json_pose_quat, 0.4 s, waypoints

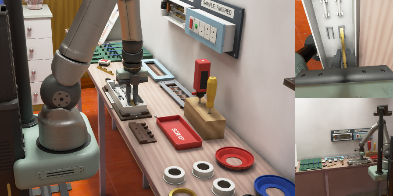R 320 228 28, 0 0 -100, 100 1 0, 13. Base. Camera -50 -1048 619, 29 87 -40, 95 -31 3
{"arm": {"position": [0.320, 0.228, 0.028], "rotation": [0.001, -0.703, -0.711, -0.001], "gripper": 0.013}, "base": [0.000, 0.000, 0.000]}

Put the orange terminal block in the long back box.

{"arm": {"position": [0.325, 0.265, 0.065], "rotation": [-0.003, -0.721, -0.693, -0.002]}}
